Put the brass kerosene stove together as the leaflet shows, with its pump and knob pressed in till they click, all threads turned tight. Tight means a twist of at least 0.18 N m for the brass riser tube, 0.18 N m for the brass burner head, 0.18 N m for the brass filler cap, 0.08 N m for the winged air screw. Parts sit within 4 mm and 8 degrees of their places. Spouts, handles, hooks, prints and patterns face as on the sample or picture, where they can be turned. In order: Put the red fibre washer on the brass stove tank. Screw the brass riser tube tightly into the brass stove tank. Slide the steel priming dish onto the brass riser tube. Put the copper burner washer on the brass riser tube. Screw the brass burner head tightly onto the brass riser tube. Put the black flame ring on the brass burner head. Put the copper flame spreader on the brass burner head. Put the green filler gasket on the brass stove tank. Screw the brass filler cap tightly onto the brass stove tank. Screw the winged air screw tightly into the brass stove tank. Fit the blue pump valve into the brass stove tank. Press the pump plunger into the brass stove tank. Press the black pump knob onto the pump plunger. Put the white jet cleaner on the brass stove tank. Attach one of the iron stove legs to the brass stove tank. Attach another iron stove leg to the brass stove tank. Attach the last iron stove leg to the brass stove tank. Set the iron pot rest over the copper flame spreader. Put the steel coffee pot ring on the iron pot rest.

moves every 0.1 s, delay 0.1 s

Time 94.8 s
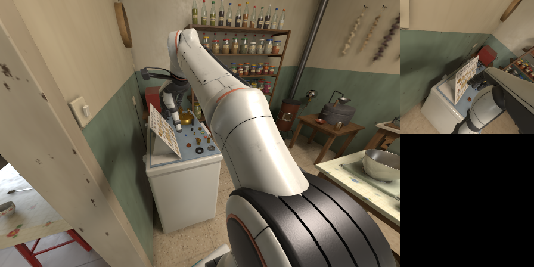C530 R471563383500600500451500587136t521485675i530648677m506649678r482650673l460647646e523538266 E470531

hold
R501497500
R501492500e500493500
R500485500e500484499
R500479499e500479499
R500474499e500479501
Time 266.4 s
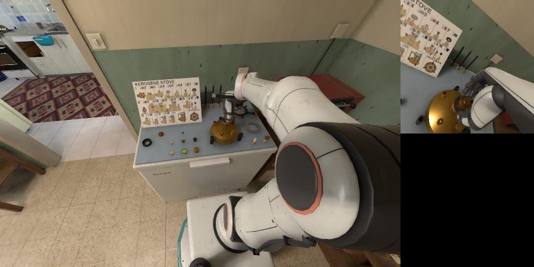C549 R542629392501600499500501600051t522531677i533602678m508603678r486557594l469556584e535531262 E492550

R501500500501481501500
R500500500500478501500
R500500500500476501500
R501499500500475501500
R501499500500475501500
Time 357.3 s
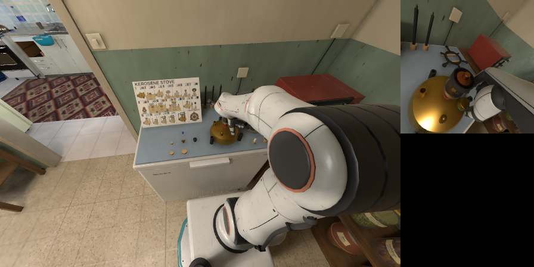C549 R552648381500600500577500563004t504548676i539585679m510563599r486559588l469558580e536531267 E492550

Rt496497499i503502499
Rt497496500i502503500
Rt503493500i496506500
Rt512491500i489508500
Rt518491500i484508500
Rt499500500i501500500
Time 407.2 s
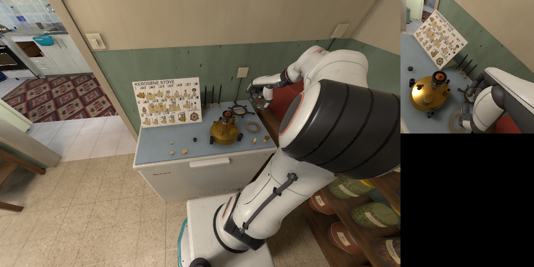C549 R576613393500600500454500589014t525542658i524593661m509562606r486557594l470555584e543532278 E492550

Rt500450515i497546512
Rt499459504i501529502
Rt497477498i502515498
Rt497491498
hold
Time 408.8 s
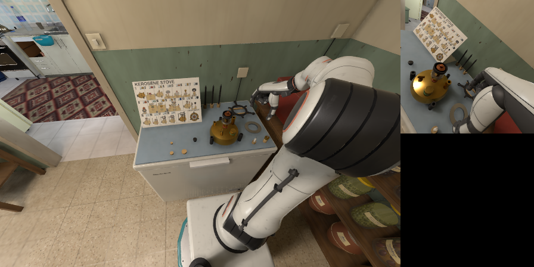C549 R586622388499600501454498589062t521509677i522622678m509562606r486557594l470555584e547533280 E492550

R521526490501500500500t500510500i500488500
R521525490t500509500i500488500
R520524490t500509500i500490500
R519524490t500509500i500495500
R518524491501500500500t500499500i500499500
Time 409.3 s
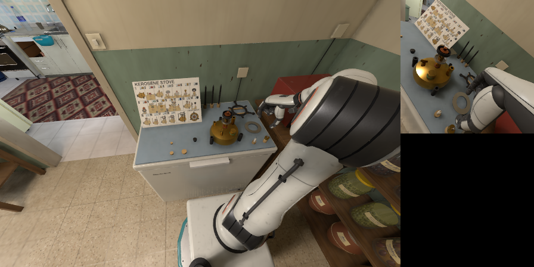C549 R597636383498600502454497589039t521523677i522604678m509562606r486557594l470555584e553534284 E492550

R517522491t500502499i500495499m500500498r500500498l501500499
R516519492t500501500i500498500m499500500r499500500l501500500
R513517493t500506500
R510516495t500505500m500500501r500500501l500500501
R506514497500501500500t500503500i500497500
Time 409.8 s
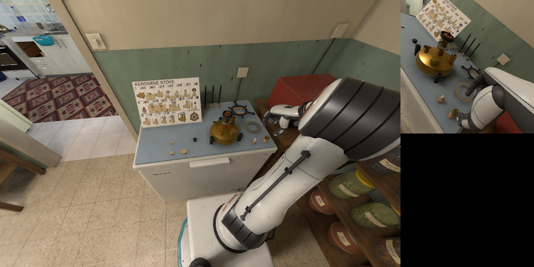C549 R605647378498600503454496589033t521528677i522602678m508562605r485557594l470555584e559537287 E492550

R504513497t500505499i500493499m500500496r500501496l500501497
R502510498t500501500i500499500m500500501r500501500l501500500
R500507499i499502500m500500501r500500501
R499504499l500500502
R499503499
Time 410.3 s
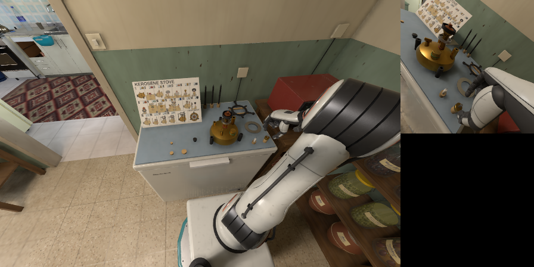C549 R607653378498600503455496589029t521531676i522601678m509562605r486557594l470555584e562538289 E492550

hold
R499501500
hold
hold
R500499499
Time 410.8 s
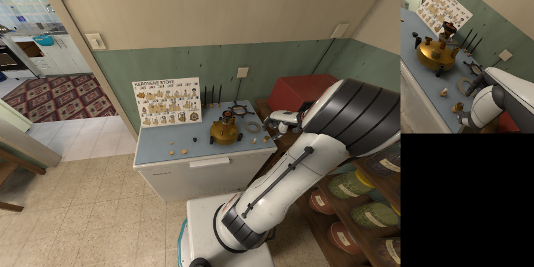C549 R607654378498600503455497589030t521531677i521602678m509562605r486557594l469556585e562538289 E492550

hold
R500500499t500503500i500498500
R500505499501500499500t500505500i500496500
R501512499t500505500i500496500
R500517500t500505500i500495500
R500518500t500504500i500495500
R499514500t500504500i500495500
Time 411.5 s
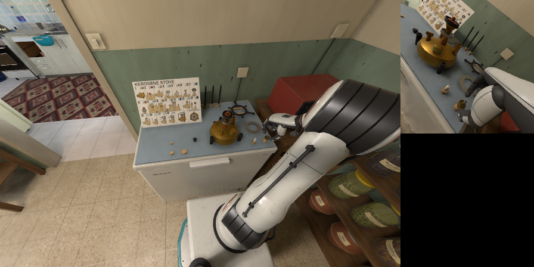C549 R607661378499600503455496589021t522537677i522596678m509562605r486557594l469556585e564540291 E492550

R499509499t500504500i500495500
Rt500504500i500495500
Rt500504500i500495500
Rt500504500i500495500
Rt499504500i500495500
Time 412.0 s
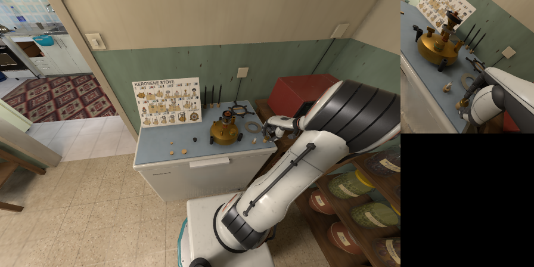C549 R607663378499600504455496589012t522543677i522590678m509562605r486557594l469556585e565540292 E492550

Rt499500500i500498500
Rt500507498i501492498m500500498r500500498l501500498
Rt502514496i502486495m500499495r500500496l501501496
Rt502519494i503482494r500500496
Rm500500495r500500496l501501496
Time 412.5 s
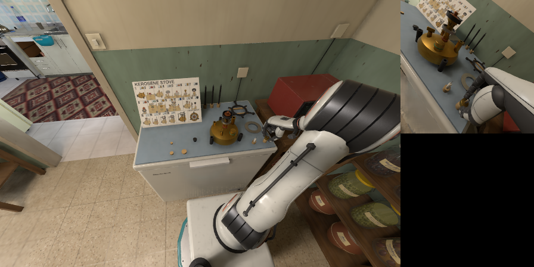C549 R607663378499600504455496589009t522544676i522587678m509561601r486557591l470557581e565540292 E492550

Rt502519494i503482494m500500495r500500496l501501497
Rr500500496l501501497
Rm500500496r500501496l500501497
Rm500500496r500501496l500500497
Rm500500496r500501496l500501497
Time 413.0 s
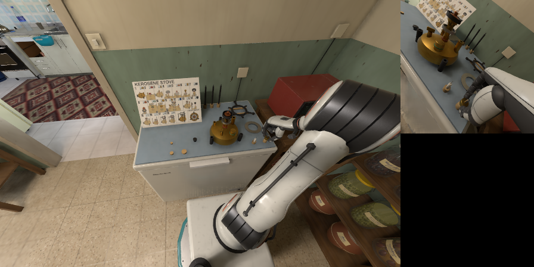C549 R607663378499600504455496589009t522544676i523587678m509562595r486558585l470558577e565540292 E492550

Rm500500496r499501496l500501497
hold
Rm500501497r499501497l500501498
hold
Rm500502498r500502498
hold
R499494500
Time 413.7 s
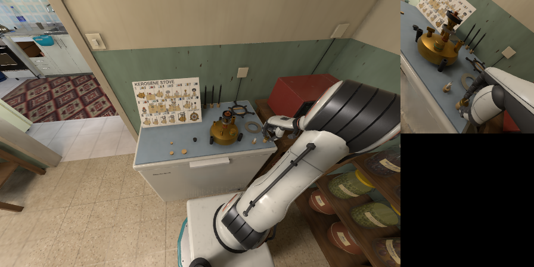C549 R607663378499600504455496589010t522544676i523587678m509564589r486560580l469560573e565540292 E492550

R499484499
R495473501500499500500
R488465504
R477463509500499500500
R466466514
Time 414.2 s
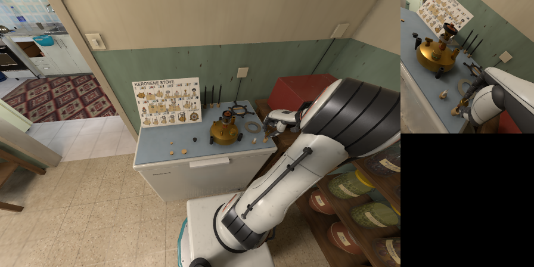C549 R602649380499600504454496589010t522544676i523587678m509564589r486560579l469560573e558536287 E492550

R458471517500498500500
R456474518
R455474519500498501500
R455473519500497501500
R456474519
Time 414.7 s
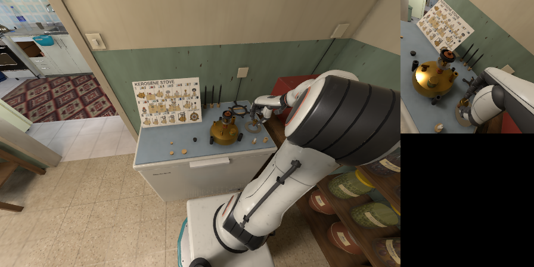C549 R579634391499600503451497587010t522544676i523587678m509564589r486560579l469560573e547533282 E492550

R456474519500498501500
R457477518
R461483516501498501500
R469494513
R479506509
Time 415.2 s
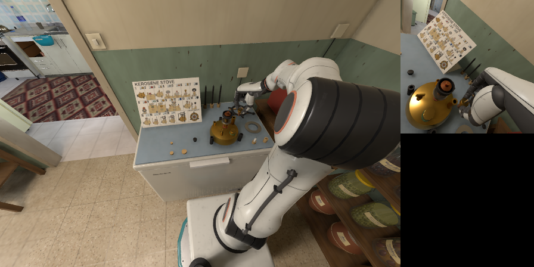C549 R558625400499600503448497585010t522544676i523587678m509564589r486560579l469560573e542532281 E492550

R489512505
R496512501
R500508499
hold
hold
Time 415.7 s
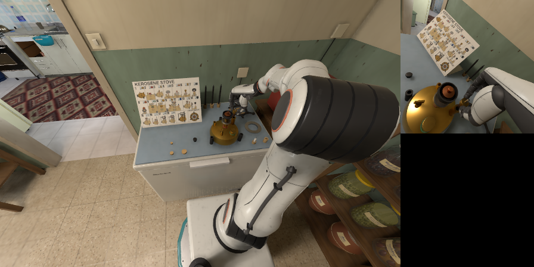C550 R555630402498600504448496585010t522544676i523587678m509564589r486560579l469560573e542533283 E492550

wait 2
Rt503519495r500501500
R502500500
R503502500
R502503499
R501504499
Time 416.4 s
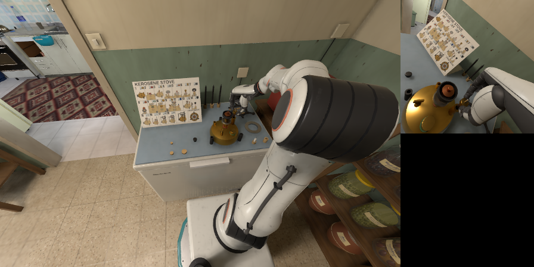C550 R556631402498600504448496585010t523544676i523587678m509564589r486561580l469560573e543533283 E492550

R500505499
R500505499
R500505499
R500505499
R500505499
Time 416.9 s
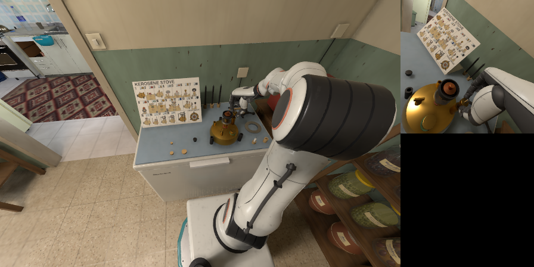C550 R556634402498600504448496585010t523544676i523587678m509564589r486561580l469560573e543533284 E492550

R500505499
R500505499
R500505499
R500504500
R500504500
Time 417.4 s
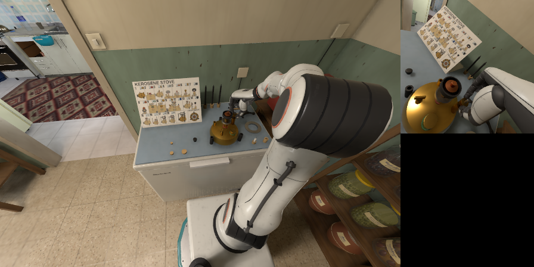C550 R556637402498600504448496585010t523544676i523587678m509564589r486561580l469560573e544533285 E492550

R500505499
R499505499
R500505499
hold
R500499499
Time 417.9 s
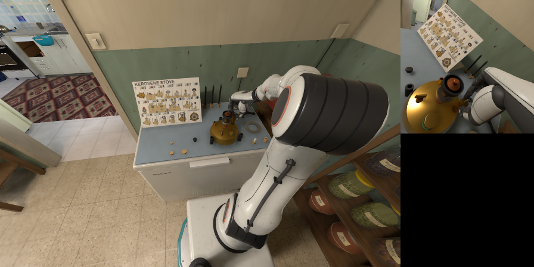C549 R556639402498600504448496585010t523544676i523587678m509564589r486561580l469560573e544534286 E492550

hold
hold
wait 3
R500500500t501520494i502481494
R500502500t502534487i505468487m500500502r499500501l501499501
R500504500t505548479i509455478m500500501
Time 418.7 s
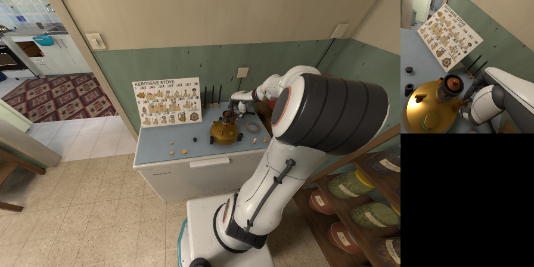C549 R556639402498600504448496585010t523544676i522587678m509564589r486561580l469559573e544534286 E492550

R500507500t505548478i509455477r499500500l501500500
R500509500m500500499r500501499l500500499
R499511500
R499511500t504547479i509454477
R499512500
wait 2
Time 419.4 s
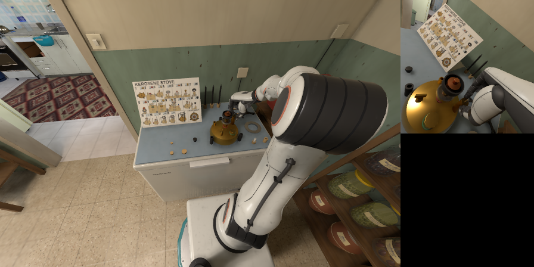C549 R556640403498600504448495585008t523545676i522586677m510564589r486561580l469559572e544534287 E492550

R499513501
R499516501
R499519501
R499520501
R499521501
R499521501
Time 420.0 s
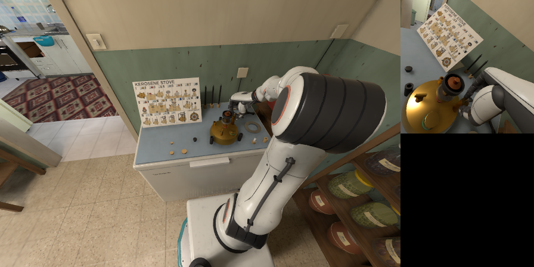C549 R556641403499600505448495585009t523545676i522586677m510564589r486561580l469559572e544534288 E492550

R498520500
R498520500
R498521500
hold
hold
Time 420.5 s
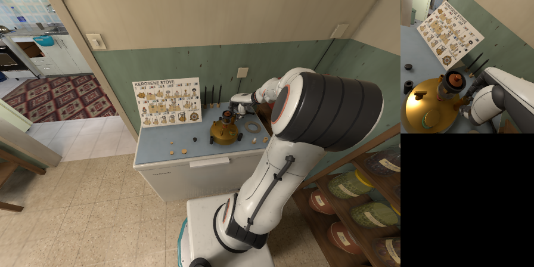C549 R556645403499600504448496585000t514551674i523582676m510564589r486561580l469559572e545534289 E492550

Rt515541481i508459479
Rt513530485i507468482
Rt513530486
Ri506469483
R500499499t514531485i507468482
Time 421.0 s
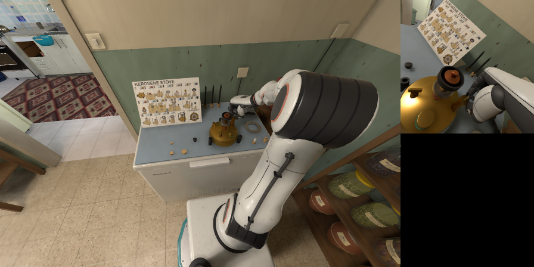C550 R556647402498600504448496585000t512563670i525571673m510564589r486561580l469559572e545535289 E492550

Rt514532485i507467482
Rt514533484i507467481
hold
R500499499500500500500t514533483
Rt513532483i508468481
hold
Rt513531482i509469481
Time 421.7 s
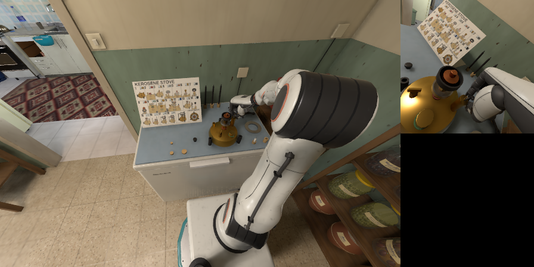C550 R556646403498600504448496585000t512564670i525569674m510564589r486561580l469559572e546535290 E492550

Rt513529483i509471482
R499500498t510512492i506487492m500500503r500499502l500499502
R498501498t507484502i501516503m500499506r500498506l501498508
Rt504465505i499536507m499498513r500498508l500498508
R498499497t503463507i493539508m499500511r500498506l501499505
Rt502470505i495523504m499500509r500500503l501500502
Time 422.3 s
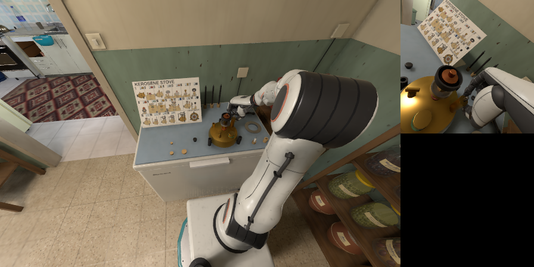C550 R556647402498600504448496585024t518536674i527599680m509562601r486559587l469557580e545535289 E492550

Rt502491502i497505500m500500505r500500503l501500502
Rt501499501i497499499r500500503
Rt501504501i498498499r500500503l500500502
Rt501504500i499498499r500500503l501500502
Ri499499499r500499502
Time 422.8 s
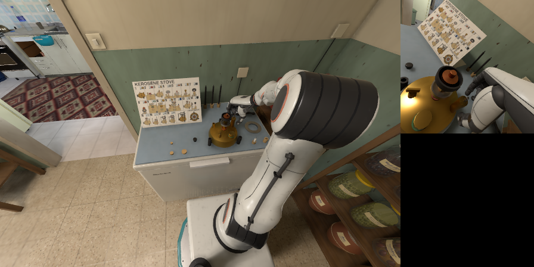C550 R556647402498600504448496585032t520529676i523603679m509562605r486559592l469557583e545535289 E492550

Rt500502500i499499499r500499502l501499501
R500497499t500501501l500499501
R500488499r500499501
R499477499t501501500i499500500
R498466498500499500500t501501500
R495458496499497500500l501500500
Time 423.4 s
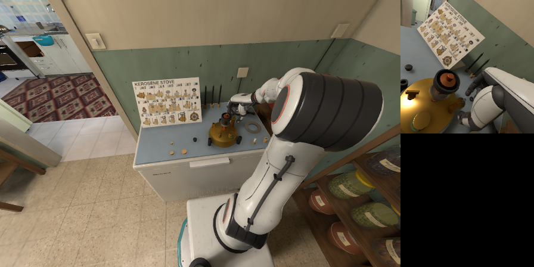C550 R556640402498600504448496585030t521531676i522602678m509562605r486557594l469556585e544534286 E492550

R488452494499495500500
R480452492499494500500
R471459488499493499500
R463470485499492499500
R455485482499493500500
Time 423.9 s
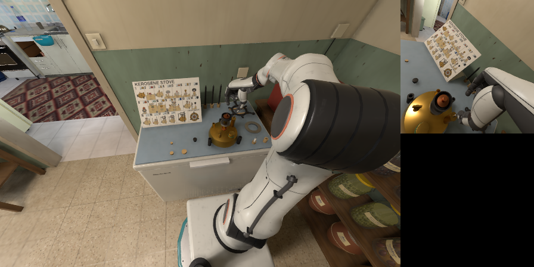C549 R545617398499600503439497580030t521531676i521603678m509562605r486557594l470556585e539531276 E492550

R451497481498493501500
R453510482498493501500
R457520484499492500500
R463532486499492500500
R468540487500493501500
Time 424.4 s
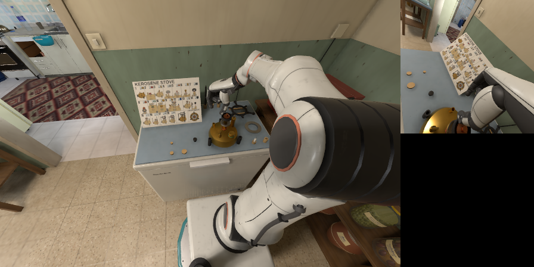C549 R521620390500600501429499570030t521531676i521603678m509562605r486557594l470556585e536531270 E492550

R469544488500493501500
R470544488500493501500
R469544488500493501500
R470542488500494500500
R473539489500494500500
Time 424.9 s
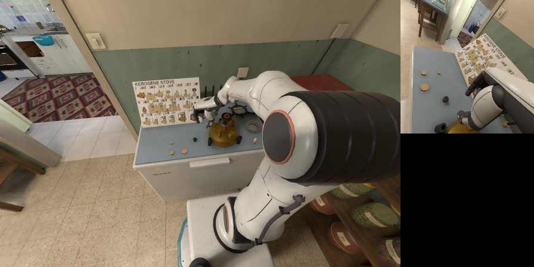C549 R504644383501600500420500560030t521531676i521603678m509562605r486557594l470556585e535531277 E492550

R477535491500495501500
R484529494500496501500
R491525496
R496518498
R500511499
